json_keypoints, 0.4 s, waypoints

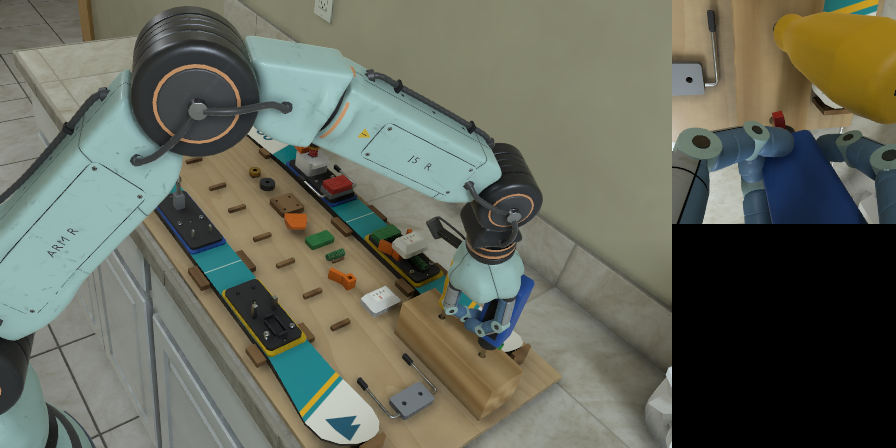R 556 -214 147, 25 0 -97, 87 -44 23, 19, tips 0 -2 137, 7 29 144, -13 -17 134. Base. Camera -21 -519 750, 53 58 -62, 80 -59 13
{"arm": {"points": [525.5, -213.3, 262.8, 538.7, -205.1, 142.2, 572.9, -222.5, 151.2], "thumb": [0.0, -1.9, 137.2], "index": [7.4, 29.4, 144.0], "middle": [-12.7, -16.6, 134.0]}, "base": [0.0, 0.0, 0.000]}

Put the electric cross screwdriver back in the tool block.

{"arm": {"points": [511.7, -216.2, 263.5, 523.4, -207.6, 142.5, 560.4, -226.4, 152.2], "thumb": [0.0, -4.0, 137.2], "index": [9.2, 30.7, 144.2], "middle": [-14.7, -15.9, 134.3]}, "base": [0.0, 0.2, 0.000]}
